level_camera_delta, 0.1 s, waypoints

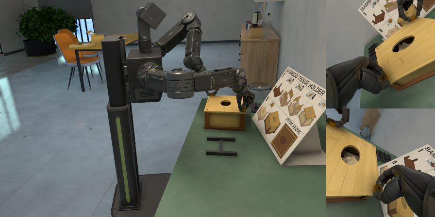R 332 480 1160, 0 100 1, 73 0 68, 16, tips 12 24 104, 20 53 105, 5 54 104, -9 36 47, -18 35 43. L 225 480 1391, 0 100 0, -100 0 8, 15, tips 20 -26 103, 19 -56 105, 4 -52 105, -8 -36 47, -18 -35 43. Base. Camera 592, -2 37 93, 100 6 0

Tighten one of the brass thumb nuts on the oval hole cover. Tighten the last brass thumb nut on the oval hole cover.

R499500500500501500485t502524490i499493498m499487493r501499501l500500500 L500500499499509500486t489480492i499510497m500510495r500500500l500501500 B500500500
